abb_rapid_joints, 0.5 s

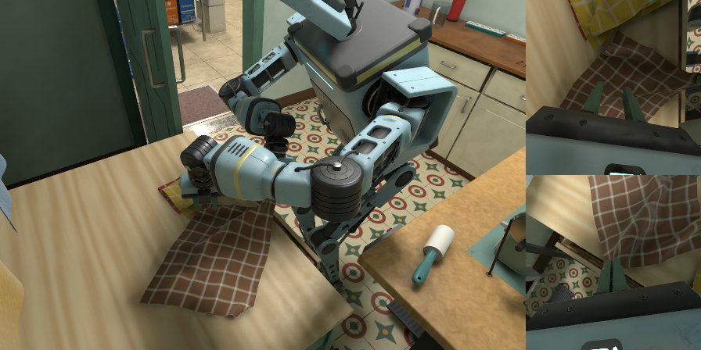R joints 86 2 -84 111 38 -82 44, 368 158 246, 28 45 -85, 84 -54 0, 2. L joints 118 37 -98 90 97 -75 -51, 555 173 278, -2 -17 -99, -98 20 -1, 34. Torso joints 389. Base. Camera 649 806 974, -27 -68 -68, -94 34 4
T_ROB_R: MoveAbsJ [85.5,2.3,-83.7,110.9,37.9,-81.6,43.8], vmax, fine, tool0;
T_ROB_R: g_MoveTo 1.9;
T_ROB_L: MoveAbsJ [117.9,37.3,-98.3,89.7,96.9,-74.6,-50.6], vmax, fine, tool0;
T_ROB_L: g_MoveTo 34.4;
Set_torso [389.2];
Set_base [0.0,0.0,0.0];

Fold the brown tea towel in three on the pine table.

T_ROB_R: MoveAbsJ [85.4,2.4,-83.8,110.8,37.8,-81.5,43.7], vmax, fine, tool0;
T_ROB_R: g_MoveTo 0.0;
T_ROB_L: MoveAbsJ [115.9,27.3,-102.6,91.9,90.3,-73.4,-51.4], vmax, fine, tool0;
T_ROB_L: g_MoveTo 33.8;
Set_torso [390.3];
